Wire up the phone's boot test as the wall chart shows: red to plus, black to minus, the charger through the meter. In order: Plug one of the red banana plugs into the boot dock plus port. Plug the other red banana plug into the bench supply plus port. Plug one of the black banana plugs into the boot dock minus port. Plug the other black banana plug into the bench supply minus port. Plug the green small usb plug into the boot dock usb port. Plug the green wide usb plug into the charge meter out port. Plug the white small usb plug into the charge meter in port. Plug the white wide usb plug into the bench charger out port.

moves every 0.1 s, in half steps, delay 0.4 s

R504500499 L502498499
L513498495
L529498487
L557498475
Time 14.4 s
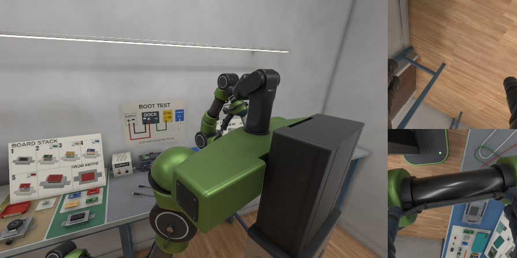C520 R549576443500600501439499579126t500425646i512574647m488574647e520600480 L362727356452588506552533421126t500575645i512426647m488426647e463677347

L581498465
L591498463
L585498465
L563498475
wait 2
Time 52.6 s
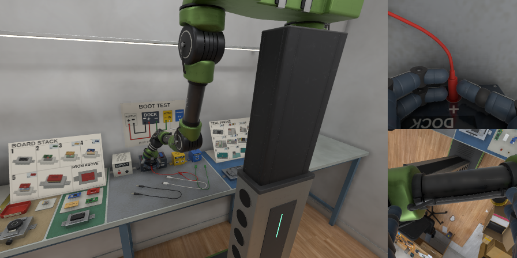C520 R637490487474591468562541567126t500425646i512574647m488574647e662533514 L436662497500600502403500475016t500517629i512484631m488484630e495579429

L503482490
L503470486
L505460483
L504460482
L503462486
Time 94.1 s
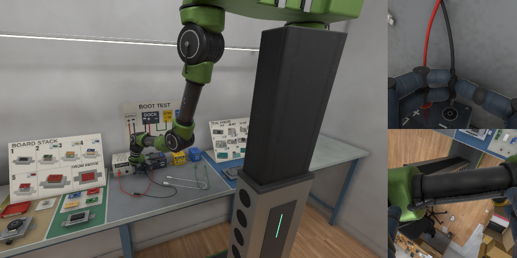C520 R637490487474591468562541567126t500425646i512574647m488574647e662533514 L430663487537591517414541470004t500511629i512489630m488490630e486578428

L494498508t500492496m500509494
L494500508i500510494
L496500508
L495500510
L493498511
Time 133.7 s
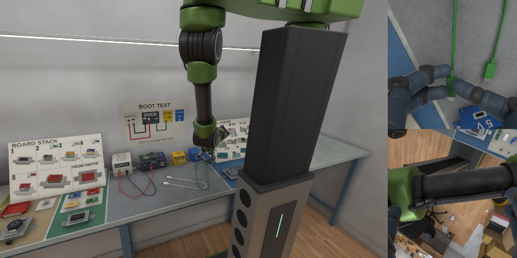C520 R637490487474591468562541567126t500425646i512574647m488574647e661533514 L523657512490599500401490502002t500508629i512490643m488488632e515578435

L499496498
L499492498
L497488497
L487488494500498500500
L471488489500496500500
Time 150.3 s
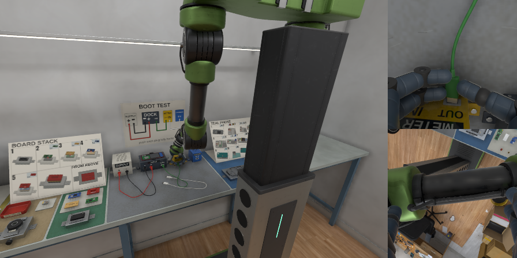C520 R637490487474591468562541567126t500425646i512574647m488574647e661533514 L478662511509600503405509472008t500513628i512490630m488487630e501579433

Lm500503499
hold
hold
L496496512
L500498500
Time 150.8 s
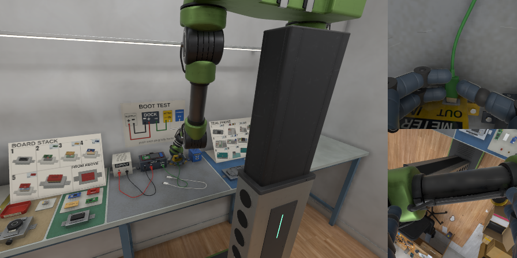C520 R638490486474591468562541567126t500425646i512574647m488574647e661533515 L477662511509600502405509472007t500513628i512490630m488486630e501579434

L505500490
L507502483
hold
L503500486
Lt500500501m500501500
Lt500499500i500501500m500501500
Lt500498502i500503501m500504501
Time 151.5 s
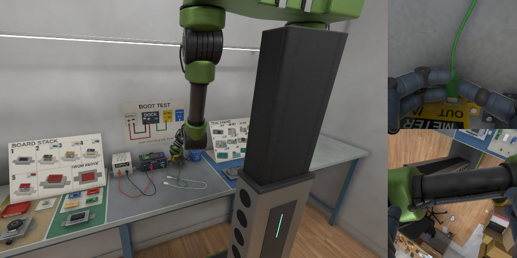C520 R637490488474591468562541567126t500425646i512574647m488574647e661533515 L478663510509600504405509472006t500513628i512491630m488487630e502580431

Lt500497501
Lt500497501i500503501m500504501
Lt500500501i500497501m500499501
Lt500511500i500486500m500488500
Lt500512500i500485500m500487500
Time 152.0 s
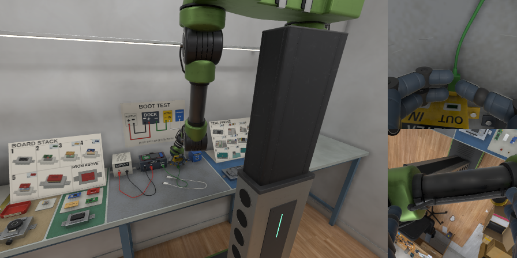C520 R637490487474591468562541567126t500425646i512574647m488574647e661533514 L478662509509600504405509472002t500511629i512493630m488491630e502580430

Lt500510500
hold
hold
hold
hold
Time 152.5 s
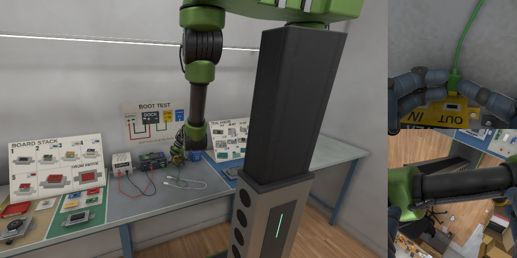C520 R637490487474591468562541567126t500425646i512574647m488574647e662533514 L478663509509600504405509472019t500519629i512483630m488483631e502580430

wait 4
L499498496
hold
hold
L499502498498502507500
L498506501496504512500
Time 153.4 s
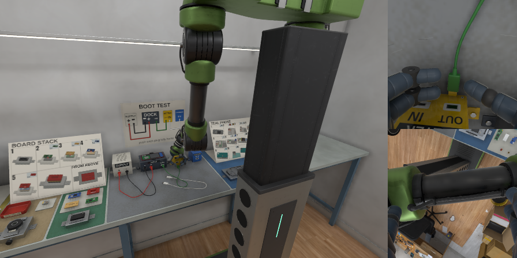C520 R637490487474591468562541567126t500425646i512574647m488574647e661533514 L478662509509600504405509472025t500522629i512480631m488480631e502580430

L497508503494506519500
L497510503492506520500
L497516503
L498520501
L497522499499502504500
L499518496
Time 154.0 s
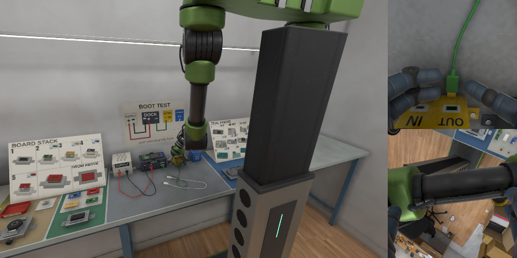C520 R637490487474591468562541567126t500425646i512574647m488574647e661533514 L478664509500600501403501474025t500522629i512480631m488480631e503579432

L499512498
L499506498
hold
hold
hold
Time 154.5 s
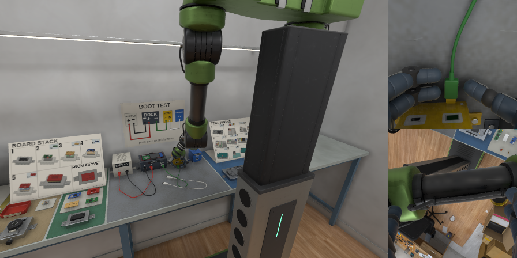C520 R637490487474591468562541567126t500425646i512574647m488574647e661533514 L478668510496600499403496475025t500522629i512480631m488480631e503579435

L497502499t500495500i500505500m500505500
hold
Lt500495500i500505500m500505500
Lt500495500i500505500m500505500
Lt500495500i500505500m500505500
Lt500495500i500505500m500502500
Lt500501500i500505500m500499500
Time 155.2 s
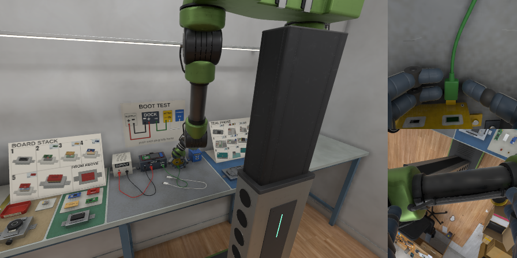C520 R637490487474591468562541567126t500425646i512574647m488574647e661533514 L477668510496600499403496475018t500518629i512483631m488484631e503578435

Li500505500
Li500505500
Lt500499499i500500499m500501499
L501500496t500496499i500501499m500503499
L500496494t500493497i500502498m500504498
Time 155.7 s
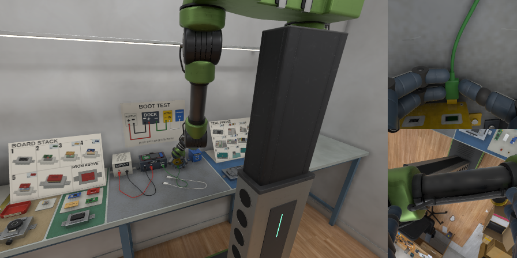C520 R637490487474591468562541567126t500425646i512574647m488574647e661533514 L477668510496600499403496475011t500516630i512489631m488486631e503578435

L503490490501498497500t500494498
L505482490501496496500i500503498
L505478490502494493500m500504499
L504476492502492493500
L500480494502492493500
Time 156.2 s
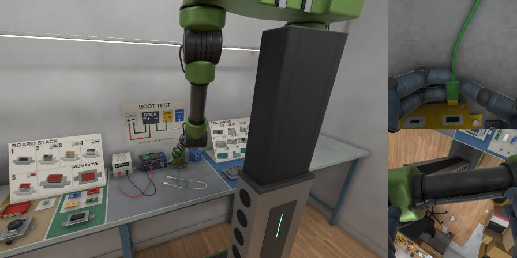C520 R637490487474591468562541567126t500425646i512574647m488574647e661533514 L478668510496600499403496475009t500515629i512490631m488487630e503579435

L499484496500494494500
L499488496501496496500t500497499i500502499m500503498
hold
hold
hold
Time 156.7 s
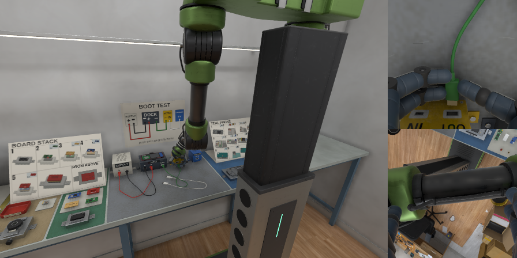C520 R637490487474591468562541567126t500425646i512574647m488574647e661533514 L478664508500600500404500471008t500514629i512490630m488486631e503579432

L499500498
hold
L497500499499500498500
L496498501499502492500
L496496506500504487500
L496496508500504487500
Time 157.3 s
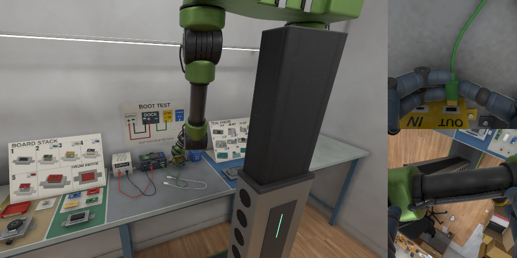C520 R637490487474591468562541567126t500425646i512574647m488574647e661533514 L478663508502600500405502470009t500514629i512490630m488486631e503579432

L494498508
L496500508
L494498508
L496498506
hold
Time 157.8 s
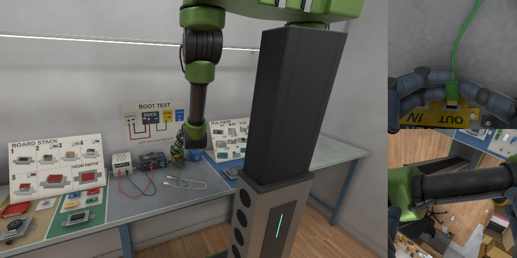C520 R637490487474591468562541567126t500425646i512574647m488574647e661533514 L478663510508600500404508471009t500514629i512490630m488486631e502579433

hold
Lt500498499i500502499
hold
Lt500497498i500503499m500504498
L497498503
L496494506
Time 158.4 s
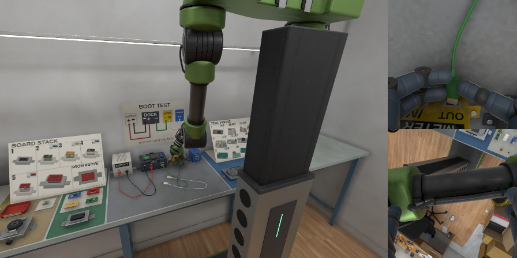C520 R637490487474591468562541567126t500425646i512574647m488574647e661533514 L478663511508600499404508472007t500513629i512491630m488487630e501579435

L494492508
L493492511
L493494515m500505498
L492494518
L493498511i500501500m500502500
L494496508t500500503i500502502m500501502
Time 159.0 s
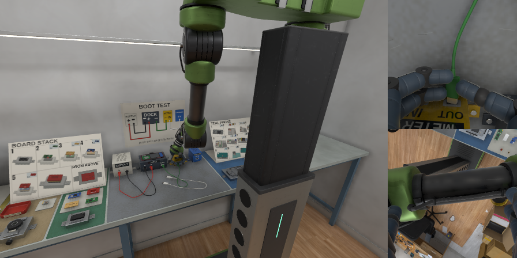C520 R637490487474591468562541567126t500425646i512574647m488574647e661533514 L477662511509600499404508472005t500512628i512492630m488487630e501579435

L494496508t500498503m500503502
L499498496500500500500i500502501
L499500496t500496501m500505501
Lt500499499i500502499m500502499
Lt500497498i500503499m500503498
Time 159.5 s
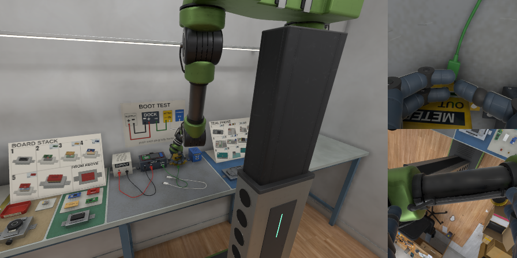C520 R637490487474591468562541567126t500425646i512574647m488574647e661533514 L477662513508600499404508472000t500510629i512495631m488491630e501578437

Lt500495497i500504498m500504498
Li500503498m500504498
L502498493t500499499i500499499m500501499
L503498486t500508500i500491500m500493500
L506500481t500515502i500485501m500486501
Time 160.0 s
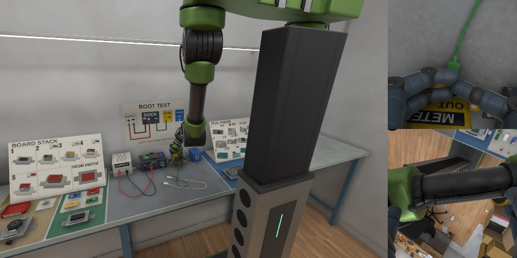C520 R637490487474591468562541567126t500425646i512574647m488574647e661533514 L477662513508600499404508472000t500506628i512497630m488495630e501578437

L507504478t500515502i500484501m500485501
L504506482t500510501
Lm500495500
hold
hold
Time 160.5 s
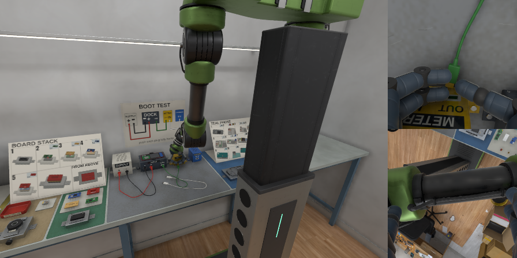C520 R637490487474591468562541567126t500425646i512574647m488574647e661533514 L477662511508600499404508472015t500517630i512485631m488484631e501579435

hold
L499502498500508506500
L501506497502518512500
L501508497502526518500
L501510497502526518500
L501516497501520515500
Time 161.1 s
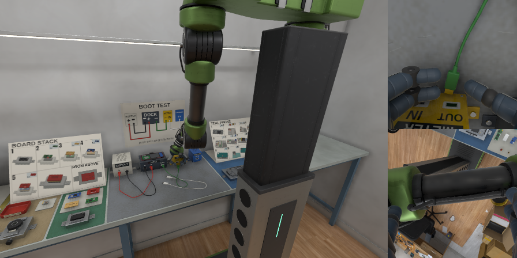C520 R637490487474591468562541567126t500425646i512574647m488574647e661533514 L478662510508600499404507472025t500522630i512479631m488479631e502579434

L501522497
L499522498
L497518499
L497512497
L499508496
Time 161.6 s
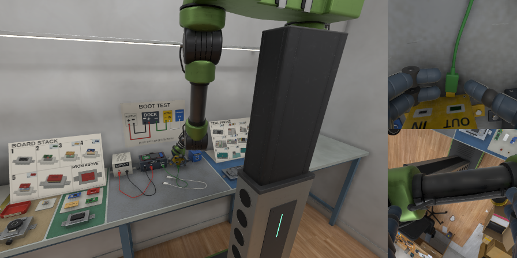C520 R637490487474591468562541567126t500425646i512574647m488574647e661533514 L478665510497600499401497487025t500522630i512479631m488479631e503579432

hold
hold
hold
hold
Lt500496500i500504500m500504500
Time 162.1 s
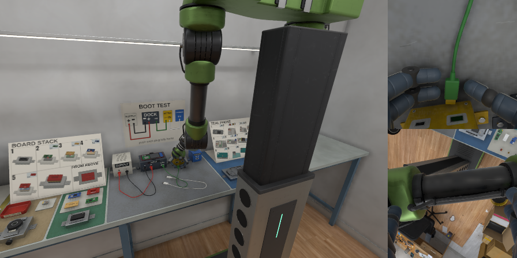C520 R637490487474591468562541567126t500425646i512574647m488574647e661533514 L478668510497600499401497487025t500522629i512479631m488480631e503579433

Lt500495500i500505500m500505500
Li500505500m500505500
Lt500495500i500505500m500505500
Lt500495500i500505500m500505500
Lt500495500i500505500m500505500
Lt500501500i500505500m500500499
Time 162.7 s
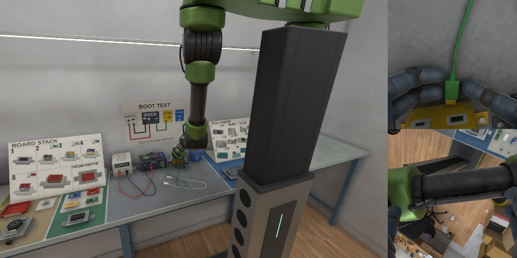C520 R637490487474591468562541567126t500425646i512574647m488574647e661533514 L478668510497600499401497487017t500518629i512483631m488484631e503579433

Lt500501500i500505500m500499499
Li500505500
Li500503500
Lt500498499i500501499m500502500
Lt500495498i500503498m500504499
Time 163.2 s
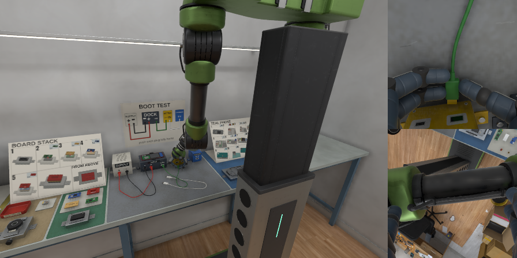C520 R637490487474591468562541567126t500425646i512574647m488574647e661533514 L478668510497600499401497488011t500516629i512490631m488486631e503579433

Lt500495497i500503497
Lt500495498
Lm500503499
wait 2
L499496496
L500492494502496499500
L502486493501490497500
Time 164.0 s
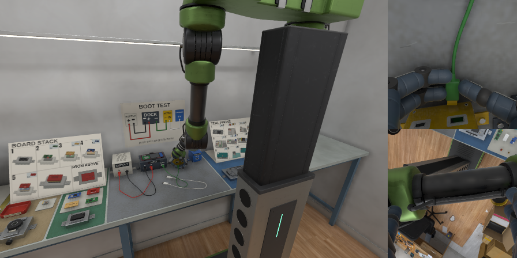C520 R637490487474591468562541567126t500425646i512574647m488574647e661533514 L478668510497600499401497487009t500515629i512491630m488487630e503579433

L501480491501484496500
L500476494502480493500
L500478494502478493500
L499480496502478493500
L499486496501482496500
L499490498
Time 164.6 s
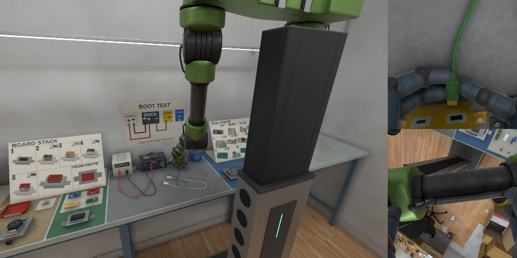C520 R637490487474591468562541567126t500425646i512574647m488574647e661533514 L478666509498600500402498482009t500515629i512491630m488487631e503579432

hold
L499498498499498498500
hold
hold
hold
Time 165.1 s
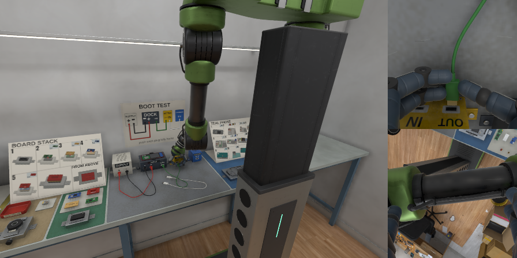C520 R637490487474591468562541567126t500425646i512574647m488574647e661533514 L478663509502600501405502470009t500515629i512491630m488487631e503579432

L498498501497502492500
L499496503497504486500
L498496505497504486500
L496498506
L496498506499500496500
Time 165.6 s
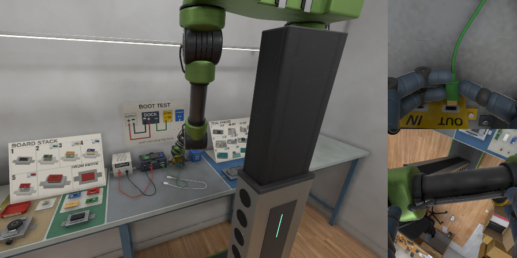C520 R637490487474591468562541567126t500425646i512574647m488574647e661533514 L478663509503600500405503470009t500515629i512491630m488487631e502579432

L496498506
hold
hold
hold
hold
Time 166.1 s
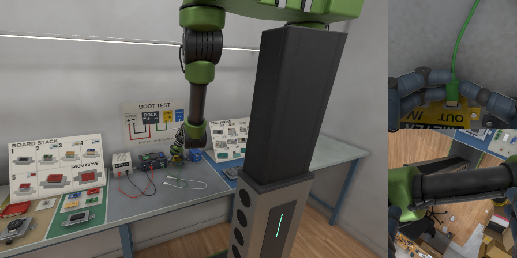C520 R637490487474591468562541567126t500425646i512574647m488574647e661533514 L478662510509600498405508471009t500515629i512491630m488487631e501579435

L497500499502500495500
L497498499505500490500
L497498499505500490500
hold
L497498503
L496498506
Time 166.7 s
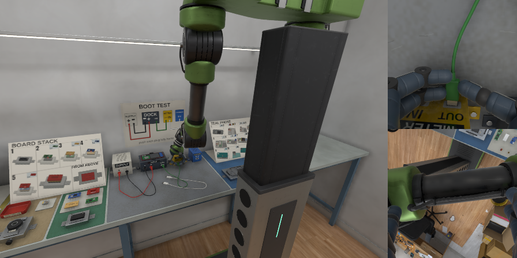C520 R637490487474591468562541567126t500425646i512574647m488574647e661533514 L478662510510599498405509471008t500515629i512491630m488486631e501579435

hold
Lt500497499i500503499m500504498
hold
hold
L498498501502500495500t500495497i500505498m500506497
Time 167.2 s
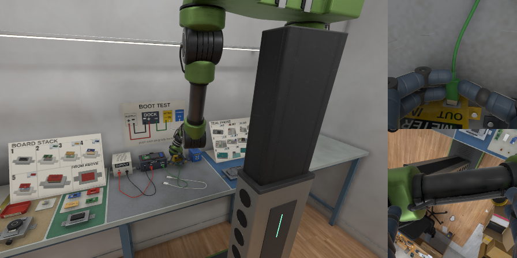C520 R637490487474591468562541567126t500425646i512574647m488574647e661533514 L478662511514599500405513471006t500513628i512492630m488487631e501579435

L499498496506500487500t500492495i500507496m500508496
L500498494509500478500
L499498492512500468500
L499498492514500463500t500494497i500503499
L497498492516500462500t500496498i500500501m500508496
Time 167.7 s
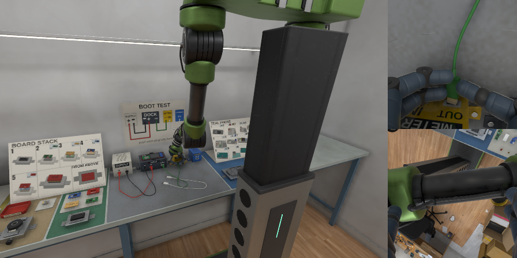C520 R637490487474591468562541567126t500425646i512574647m488574647e661533514 L478662511516599501405516471005t500512628i512493630m488487631e500579434

L498498494511500473500t500496499
L499498496507500485500t500496499m500509495
Li500501500
hold
hold
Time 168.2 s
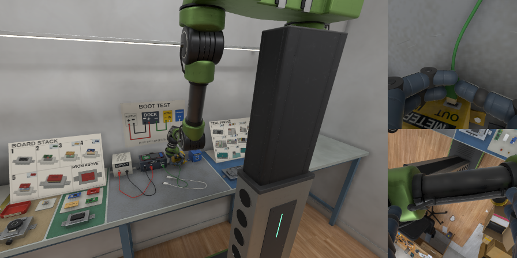C520 R637490487474591468562541567126t500425646i512574647m488574647e661533514 L478662510539592510412540474002t500511627i512497629m488487631e498579430

L497500497t500495498m500510495
L495498498
hold
L496498501m500511494
L497498503
L495500504
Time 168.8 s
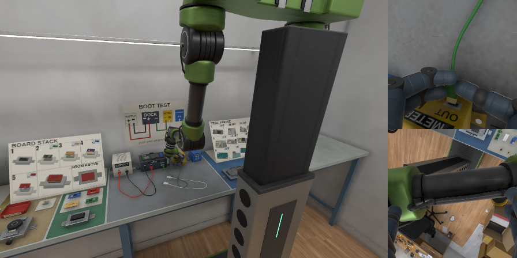C520 R637490487474591468562541567126t500425646i512574647m488574647e661533514 L478662510540591510413541474002t500511628i512497629m488487632e498580430

L497500503
Lt500494497m500512493
Lt500493497i500502500m500513492
Lt500492496i500502499m500514491
hold
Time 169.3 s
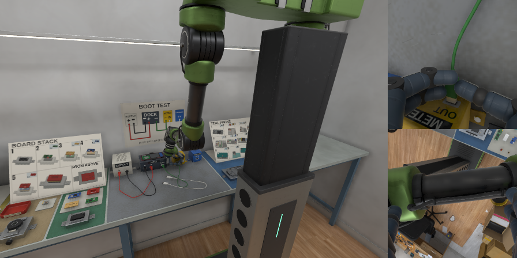C520 R637490487474591468562541567126t500425646i512574647m488574647e661533514 L478662511540591510413541474002t500511628i512497629m488487632e498579431

hold
L497498503t500491494i500503498m500515490
L496498506t500490494i500504498m500516490
L494498508m500516489
L493498511
L495496510501500502500
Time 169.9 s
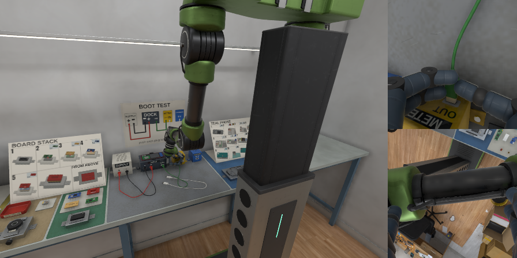C520 R637490487474591468562541567126t500425646i512574647m488574647e661533514 L478662511540591510413541474002t500511628i512497629m488486632e498579431

hold
hold
hold
L493498511
L493496515
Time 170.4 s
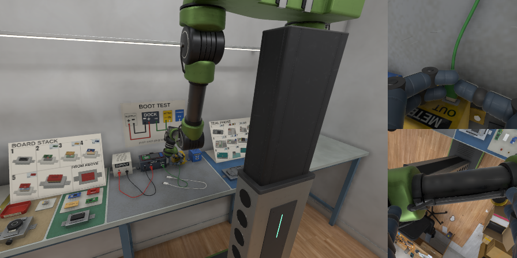C520 R637490487474591468562541567126t500425646i512574647m488574647e661533514 L477662511540591510412541474001t500511628i512498629m488486632e497579432

L492496518
L490496520
L489496523
L489496523t500489493i500506495m500513493
hold
